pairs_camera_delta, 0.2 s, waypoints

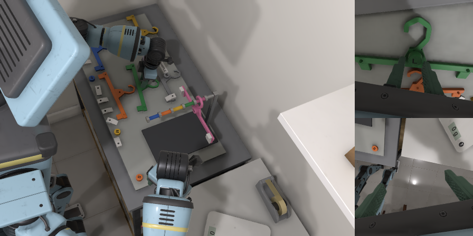R -29 219 1024, -9 51 86, 77 58 -27, 110. L -147 -156 1534, -33 51 80, 12 86 -50, 31. Base. Camera 2072, 8 -51 -86

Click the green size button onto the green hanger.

R: position x=+0 y=+0 z=+0 rotation rx=-0.1 ry=-0.3 rz=-0.7 | L: position x=-2 y=-3 z=-6 rotation rx=-0.1 ry=-0.2 rz=+0.0 | base forward=+0 left=+0 turn_left=+0.0
